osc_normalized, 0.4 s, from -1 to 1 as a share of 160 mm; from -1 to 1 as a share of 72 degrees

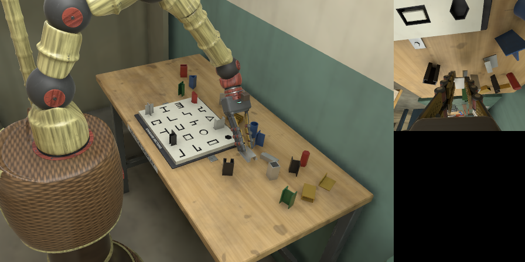R 623 -126 82, 3 -62 -79, 100 6 0, 23. Base. Camera 70 -939 876, 32 72 -61, 93 -37 4

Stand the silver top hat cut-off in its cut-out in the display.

[-0.001, 0.017, 0.024, 0.014, -0.012, -0.007, 1.00, 0.000, 0.000, 0.000]
